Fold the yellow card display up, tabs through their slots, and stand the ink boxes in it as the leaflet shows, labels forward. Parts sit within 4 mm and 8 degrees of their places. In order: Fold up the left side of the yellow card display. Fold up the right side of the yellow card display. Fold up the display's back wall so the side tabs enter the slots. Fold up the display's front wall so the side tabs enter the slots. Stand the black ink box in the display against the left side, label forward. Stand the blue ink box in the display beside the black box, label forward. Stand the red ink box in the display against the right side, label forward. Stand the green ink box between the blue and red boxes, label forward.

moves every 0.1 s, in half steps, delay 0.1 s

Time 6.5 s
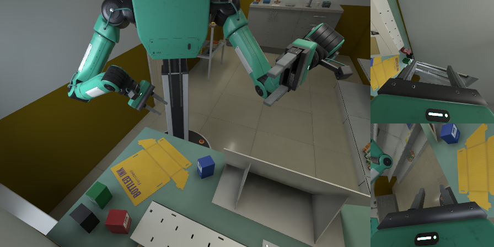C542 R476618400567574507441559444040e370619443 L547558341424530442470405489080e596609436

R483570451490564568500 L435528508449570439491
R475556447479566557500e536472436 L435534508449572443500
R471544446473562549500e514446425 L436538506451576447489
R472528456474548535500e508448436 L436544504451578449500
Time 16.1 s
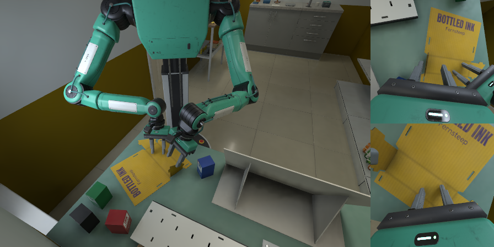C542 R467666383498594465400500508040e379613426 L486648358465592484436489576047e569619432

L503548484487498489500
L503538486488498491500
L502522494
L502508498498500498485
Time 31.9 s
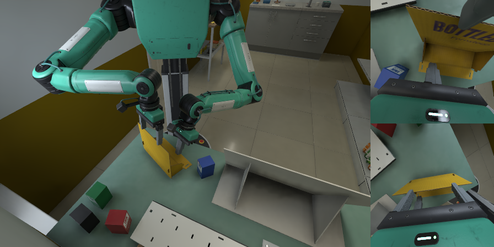C542 R466625371492599493435500576100e381577400 L491650371475594478435501576000e576621438

L511554583508500494500
L508548567506502494500
L504538536
R498514502 L499530512
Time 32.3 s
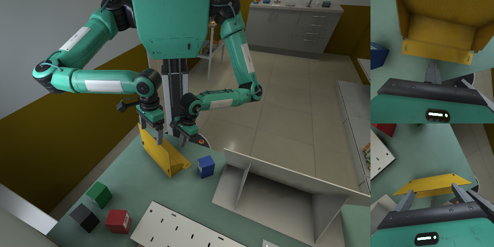C542 R466625371492599493435500576100e381577400 L494661389480596483435500576000e580627448

R488514493 L498522500
R477516483 L492514494
R469518476 L489508489
R469518476 L485502487
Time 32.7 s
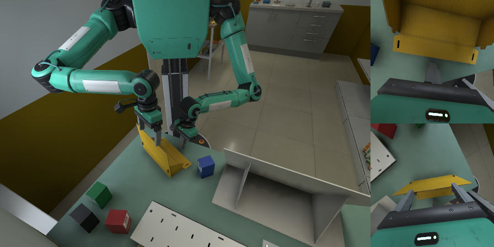C542 R464625369492599493435500576100e380577400 L493666390480597483435500576000e580628450

R481518487 L483500487
L485498487
R513512515 L488494491
R527508526 L492490494
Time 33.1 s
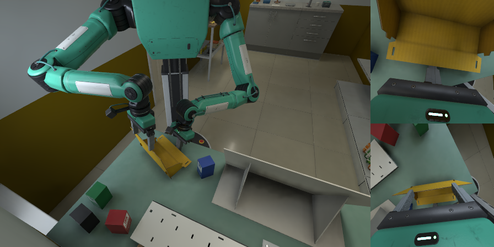C542 R459625365492599493434500576100e377576401 L490666387481597484435500576000e576628448

R532510530 L490484491498500502500
R530512530 L489480489496500504500
R521514521 L485478487496500506500
R509514511 L481478485494500508500
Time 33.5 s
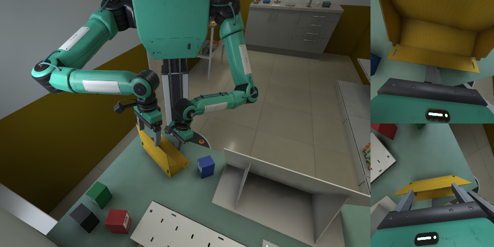C542 R465625370492599492435501576100e381577400 L488664385480596482435500576000e575627446

L479482483494500508500
L479488483494500508500
L483492485496500506500
L485496487496500506500
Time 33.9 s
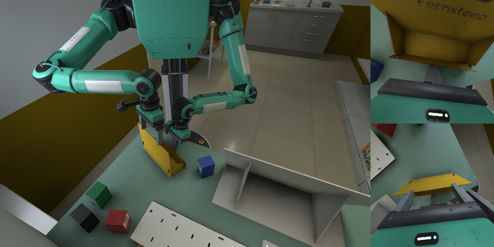C542 R466625371492599493435500576100e381577400 L484661382475594479435500576000e573627445

L485498489
L485500489
L487498489
L490498493
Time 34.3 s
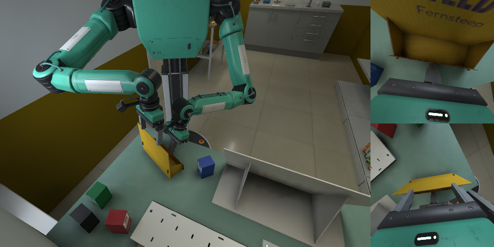C542 R466624371492599492435501576100e381577400 L482661380473594478435500576000e571627444

L502494504
L515488515
L527474522
L529458524
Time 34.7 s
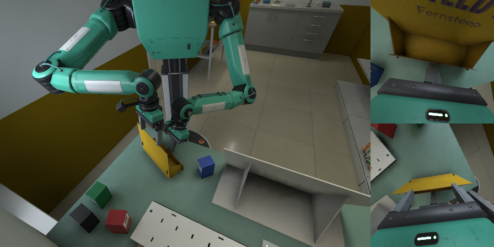C542 R466625370492599492435500576100e382577400 L482659381473593477435500576000e573627445

L521460517
L511474511
L504486504
hold
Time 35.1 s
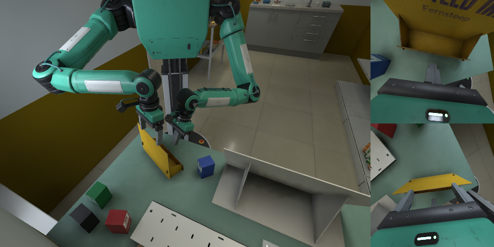C542 R466625371492599492435500576100e381577400 L487652384472593477435500576000e577626446

hold
hold
R504492508 L510480495500500500510
R500474502502496498491 L521456487498500498500
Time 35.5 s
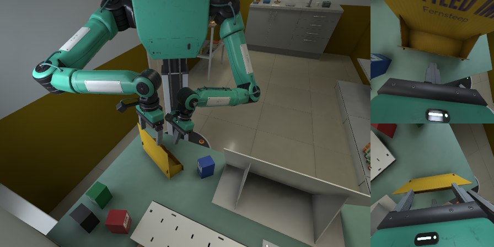C542 R466625371492599493435500576100e382577400 L487651384472593477435500576002e577626445

R479462473502482498500 L533430476498502498500
R455466445502462498490 L540410468498504496507
R438484424502444496500 L544400462498504496500
R431506416502432496490 L546402458498504496510
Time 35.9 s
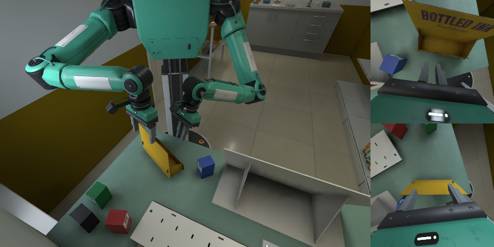C542 R460618363494600493421500561081e378573400 L494635378474593476437502577017e580621439

R431520414500424496500 L549404453496504494500
R433524416498418496490 L549406447496506494511
R432530418496414496500 L549410441496506494500
R432534418496412496495 L550416433494508492514e529414446
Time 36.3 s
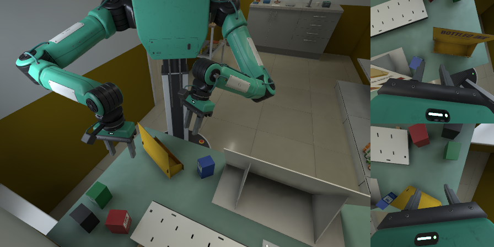C542 R445623344502600493400502507061e370569403 L505614367477594475440507580038e584610429

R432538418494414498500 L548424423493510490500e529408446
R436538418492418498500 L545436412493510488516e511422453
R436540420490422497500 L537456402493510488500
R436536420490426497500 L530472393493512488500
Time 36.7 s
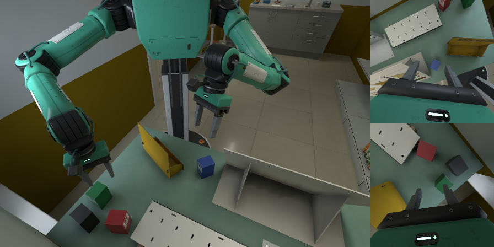C542 R430631325509599492415504447056e369569404 L515599349483594472447515583068e588592418

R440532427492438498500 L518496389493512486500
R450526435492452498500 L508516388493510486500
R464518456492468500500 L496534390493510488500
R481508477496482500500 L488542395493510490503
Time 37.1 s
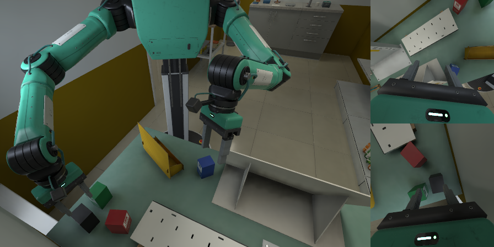C542 R419638311514599492442502418056e375571401 L518599327489595470455522587068e581581409

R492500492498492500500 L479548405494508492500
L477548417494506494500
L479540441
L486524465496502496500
